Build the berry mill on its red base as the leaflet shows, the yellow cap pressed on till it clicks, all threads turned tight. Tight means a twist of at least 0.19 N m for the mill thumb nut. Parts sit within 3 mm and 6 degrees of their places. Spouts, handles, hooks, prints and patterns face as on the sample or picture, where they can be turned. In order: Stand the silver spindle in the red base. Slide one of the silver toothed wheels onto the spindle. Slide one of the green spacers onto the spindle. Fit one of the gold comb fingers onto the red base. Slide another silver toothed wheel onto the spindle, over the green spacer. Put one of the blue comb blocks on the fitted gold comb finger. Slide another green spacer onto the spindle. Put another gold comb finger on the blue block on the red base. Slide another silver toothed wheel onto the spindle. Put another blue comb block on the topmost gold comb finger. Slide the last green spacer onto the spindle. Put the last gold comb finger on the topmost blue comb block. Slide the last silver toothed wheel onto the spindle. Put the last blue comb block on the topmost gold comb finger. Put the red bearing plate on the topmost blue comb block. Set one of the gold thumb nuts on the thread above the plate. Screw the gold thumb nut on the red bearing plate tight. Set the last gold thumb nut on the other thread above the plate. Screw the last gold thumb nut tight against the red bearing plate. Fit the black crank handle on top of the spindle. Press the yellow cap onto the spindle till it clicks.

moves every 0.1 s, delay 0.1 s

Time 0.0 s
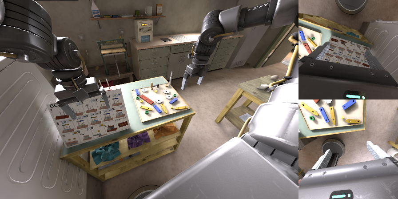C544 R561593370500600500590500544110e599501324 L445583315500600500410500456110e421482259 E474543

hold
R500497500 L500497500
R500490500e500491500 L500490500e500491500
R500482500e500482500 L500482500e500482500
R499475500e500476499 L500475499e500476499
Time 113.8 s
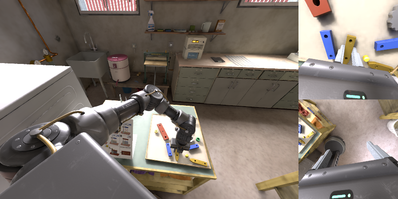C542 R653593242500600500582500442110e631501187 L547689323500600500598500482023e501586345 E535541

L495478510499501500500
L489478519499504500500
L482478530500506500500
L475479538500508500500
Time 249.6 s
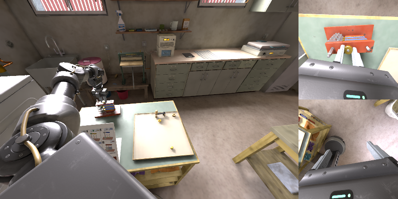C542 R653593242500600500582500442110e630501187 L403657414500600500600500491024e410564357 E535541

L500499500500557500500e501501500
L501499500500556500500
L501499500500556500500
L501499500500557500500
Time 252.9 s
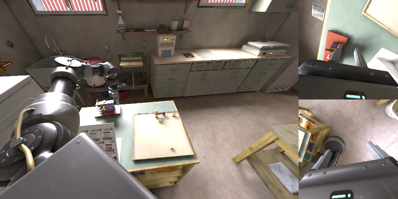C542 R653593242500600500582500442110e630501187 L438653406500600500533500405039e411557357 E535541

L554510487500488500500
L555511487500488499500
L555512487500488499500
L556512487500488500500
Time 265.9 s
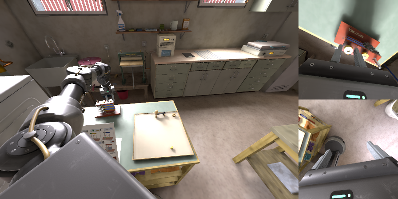C542 R653592242500600500582500442110e630501187 L417656417500600499413499450036e417568359 E535541

hold
L500500500501498500500
L500499500501500500464
hold
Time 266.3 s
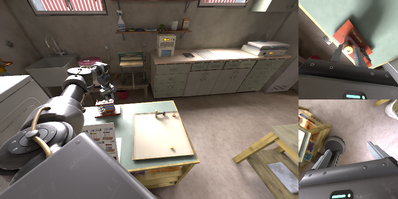C542 R653592242500600500582500442110e630501187 L417656417500600500431500427036e417569359 E535541

hold
hold
L500500499499504500500
L500500499500523500500
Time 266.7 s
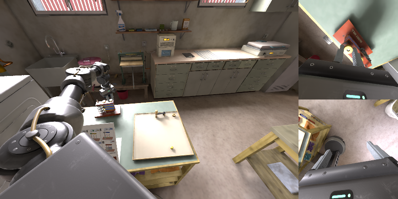C542 R653592242500600500582500442110e630501187 L417655417500600500431500427026e417569359 E535541

L500500500500544500500
L500500499499554500500
L500500499500556500500
L500500499500556500500e498491501
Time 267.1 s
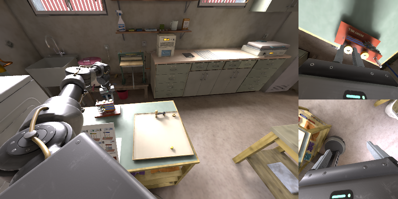C542 R653592242500600500582500442110e630501187 L417655417500600500404500472026e417568359 E535541

L500500499499556500500
L500500499500556500500
L500500499500556500500
L499500500499556501500
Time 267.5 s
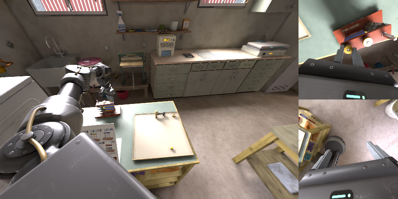C542 R653594242500600500582500442110e631502187 L417657417500600501414500551026e416566359 E535541

L499500500500556501500
L499500500500556500500
L499500500500557501500
L499500500500557501500e499499501
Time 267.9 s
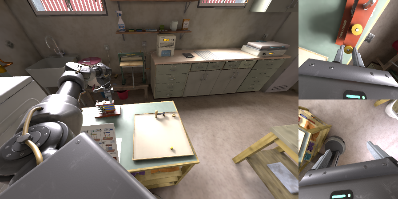C542 R653594242500600500582500442110e631502187 L417657417500600500468500595026e416564359 E535541

L499500500500557500500
L499500500500557500500e500502500
L499500501500556500500
L499500501501556500500e498502499
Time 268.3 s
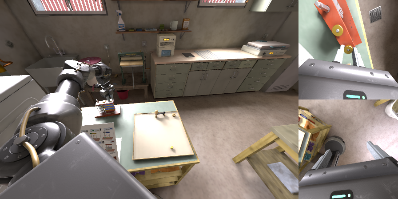C542 R653592242500600500582500442110e630501187 L418655417500600500549500587026e416562359 E535541

L499500501501556500500
L499500501500557500500e501501500
L499500501501557500500
L500500501501556500500e499501501
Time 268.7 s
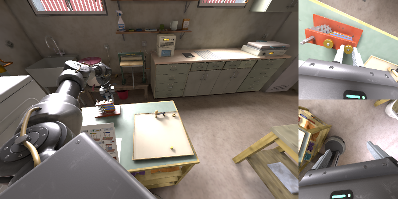C542 R653593242500600500582500442110e630501187 L417656417500600500599500514026e416563359 E535541

L500500501500557500500
L500500501500557500500e501501500
L500500501500557500500
L500500501500556500500e500500500
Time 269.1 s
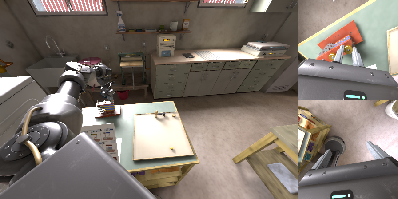C542 R653594242500600500582500442110e631502187 L417657417500600500584500445026e416564359 E535541

L500500501500556500500
L500500501500557500500
L500500500500553500500
L501500500500534500500
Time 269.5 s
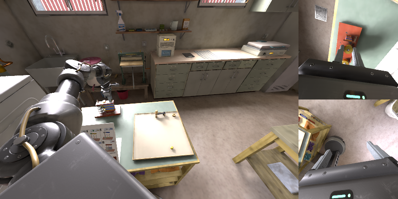C542 R653592242500600500582500442110e630501187 L417656417500600500507500400026e416561359 E535541

hold
hold
hold
L501500500500500500510
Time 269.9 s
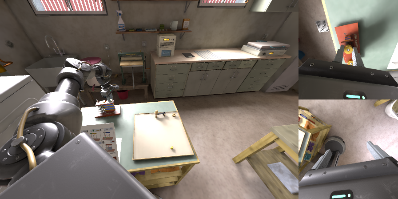C542 R653592242500600500582500442110e630501187 L417656417500600500477500403026e416560359 E535541

hold
hold
hold
L499500500500496500500
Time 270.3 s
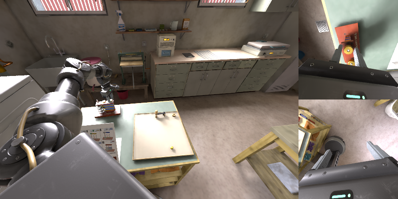C542 R653593242500600500582500442110e630501187 L418656417500600500477500403036e416560359 E535541

L499500500500478500500
L500500500500457500500
L500500500500446500500
L500500500500444500500
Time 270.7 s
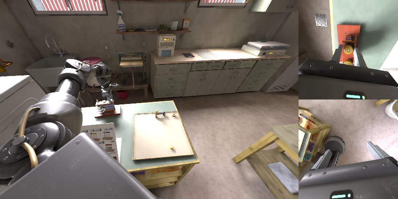C542 R653593242500600500582500442110e630501187 L418656417500600500498500400036e416562359 E535541

L499500500500444500500
L499500500500444500500
L500500500500444500500
L500500500500444500500
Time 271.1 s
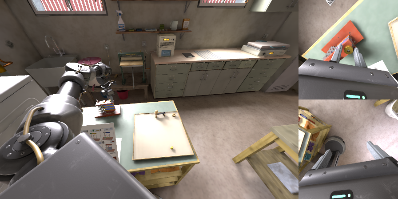C542 R653593242500600500582500442110e630501187 L417656417500600500578500438036e416565359 E535541

L500500499500444500500
L500500499500444500500
L500500500500444500500
L500500500500444500500
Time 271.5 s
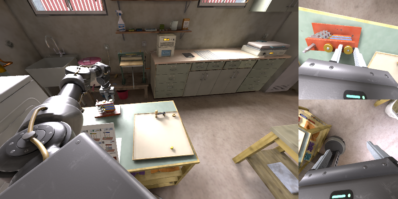C542 R653593242500600500582500442110e630501187 L417656417500600500599500515036e416568359 E535541

L500500500500445500500e500500500
L500499500500444500500
L500499500500443500500e500499501
L500500499500444500500
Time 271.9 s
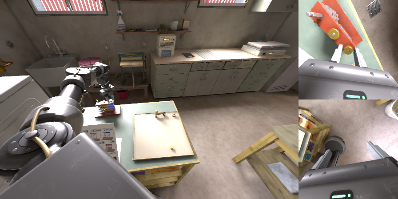C542 R653593242500600500582500442110e630501187 L417656417500600500557500582036e416569359 E535541

L500500500500445500500e500498501
L500500500500444500500
L500500500500444500500e501500501
L500500499500444500500e501499502
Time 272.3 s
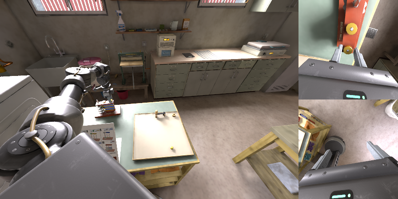C542 R653593242500600500582500442110e630501187 L417656417500600501478499598036e416569359 E535541

L500499500500444500500
L500500500500444500500e502500501
L500501499500445500500
L501499500500444500500e500499500
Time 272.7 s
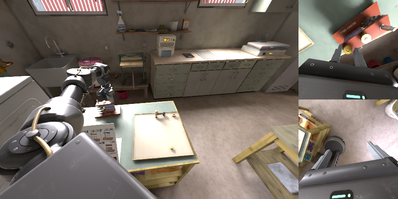C542 R653593242500600500582500442110e631501187 L417657417500600500414500551036e417570359 E535541

L500499500500443500500
L500500500500444500500e502499501
L500500499500444500500
L500500500500447500500
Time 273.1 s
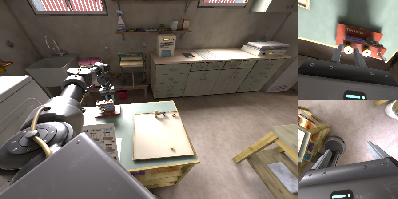C542 R653593242500600500582500442110e630501187 L417656417499600500404499473036e418569359 E535541

L500500500500467499500
L500500500500487499500
hold
L500500499500500500464
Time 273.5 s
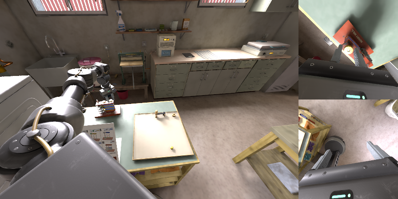C542 R653593242500600500582500442110e630501187 L417656417500600500429500429036e418570359 E535541

hold
hold
hold
hold
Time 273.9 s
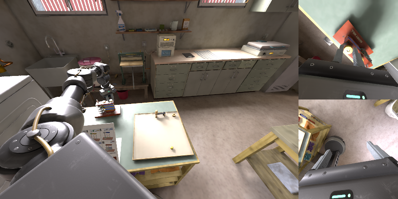C542 R653593242500600500582500442110e630501187 L417656417500600500429500429029e418570359 E535541

hold
L500500500500504500500
L500500500500523500500
L500500500500543500500e498493499
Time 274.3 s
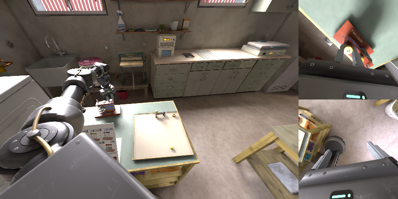C542 R653593242500600500582500442110e630501187 L417656417500600500425500434025e418570359 E535541

L500500500500554500500
L500500500500557500500
L500500501500557500500
L500500501501557500500
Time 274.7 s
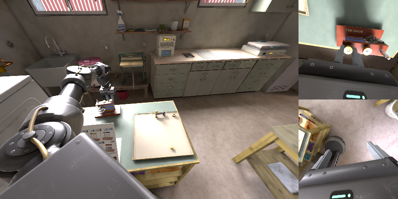C542 R653593242500600500582500442110e630501187 L417656417500600499400500505025e417568359 E535541

L500500501501556500500
L500500501500557500500
L500500501500556500500e500490500
L500500501500556500500
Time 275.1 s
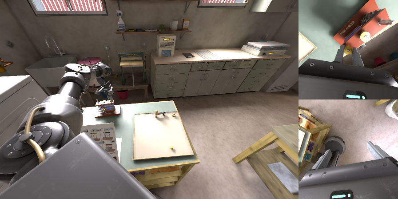C542 R653593242500600500582500442110e630501187 L417656417500600500436500577025e417565359 E535541

L500500500500556500500e499495499
L500500500500556500500
L500500500500556500500e500501499
L500500500501556500500
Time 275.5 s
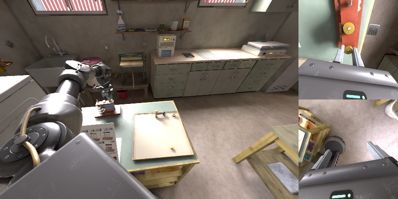C542 R653592242500600500582500442110e630501187 L417656417500600500512500599025e416562359 E535541

L500500500501557500500e498501500
Re500500500 L500500500500556500500
L500500500500556500500
L500500500500556500500e499500500
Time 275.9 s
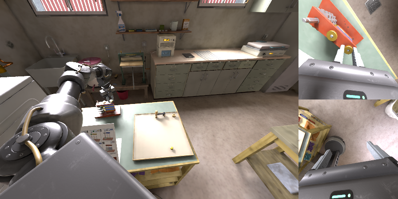C542 R653593242500600500582500442110e631501187 L417657417500600500581500558025e416563359 E535541

L500500500500556500500
L500500500500556500500e500502500
L500500500500557500500
L500500500500557500500e500501501
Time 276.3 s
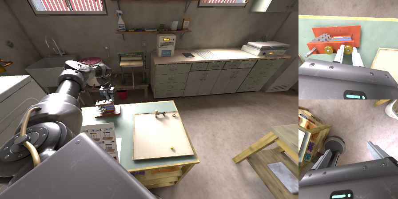C542 R653592242500600500582500442110e630501187 L417656417500600500598500481025e416563359 E535541

L500500500500556500500
L500500500500556500500e500502501
L500500500500557500500
L500500500500557500500e500500501
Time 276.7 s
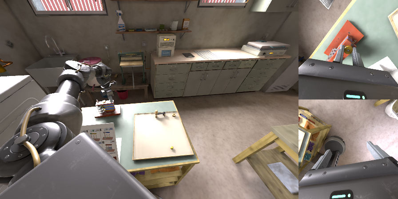C542 R653593242500600500582500442110e630501187 L417656417500600500561500421025e416563359 E535541

L500500500500557500500
L500500500500553500500
L500500500500533500500
L500500500500513500500
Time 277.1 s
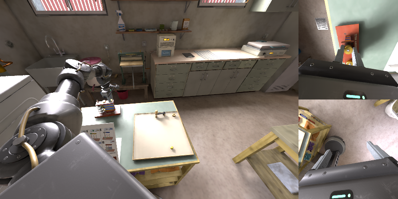C542 R653592242500600500582500442110e630501187 L417656417500600500478500402025e416561359 E535541

hold
hold
L500500500500500500511
hold
hold
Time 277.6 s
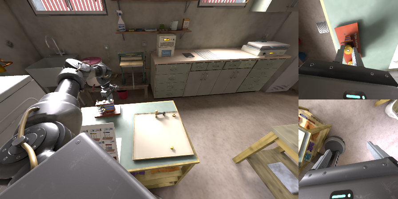C542 R653592242500600500582500442110e630501187 L417656417500600500474500404025e416561359 E535541

hold
L500500500500496500500
L500499500500477500500
L500499500500456500500
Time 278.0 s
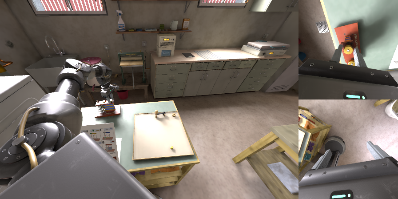C542 R653592242500600500582500442110e630501187 L417656417500600500476500403036e416561359 E535541

L499500500500446500500
L499501500500444500500
L500500500500443500500
L500500499500444500500
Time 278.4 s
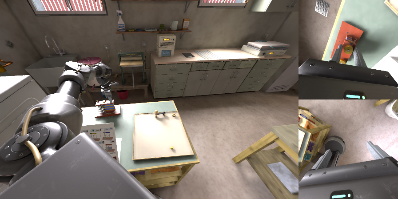C542 R653592242500600500582500442110e630501187 L417656417500600500545500411036e416564359 E535541

L500500499500443500500
L500500500500443500500
L500499500500443500500
L500500500500444500500
